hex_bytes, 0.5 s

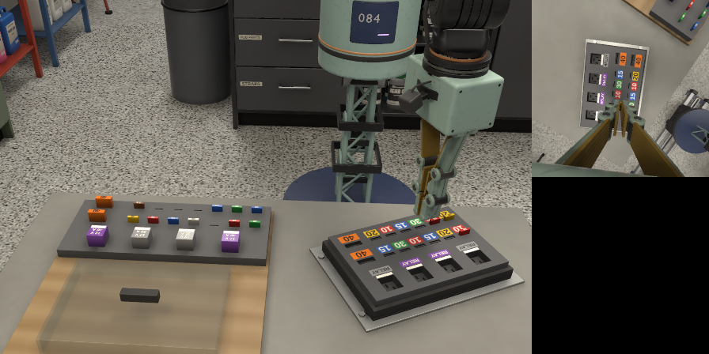R 262 558 771, -1 100 0, -35 0 94, 4. Base. Camera 659, 0 55 84, 100 0 0

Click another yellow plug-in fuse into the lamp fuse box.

6506F39157FC7FC7DFFFF800800800
